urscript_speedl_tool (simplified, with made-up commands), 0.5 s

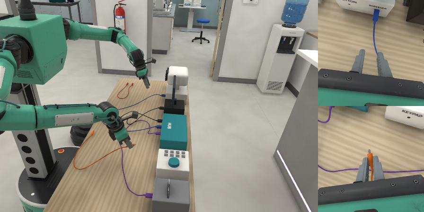R -105 668 763, 37 91 17, 39 1 -92, 10. L -48 645 1321, 35 94 -3, -8 0 -100, 28. Base. Camera 1573, 2 52 86, 100 -4 0

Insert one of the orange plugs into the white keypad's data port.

right: speedl(in_tool([0.069, 0.140, 0.099, -0.35, 0.01, 0.78]), a=5)
right: rq_move(255)
left: speedl(in_tool([0.000, 0.000, 0.000, 0.00, 0.00, 0.00]), a=5)
left: rq_move(191)
set_base([0.000, 0.000, 0.000])
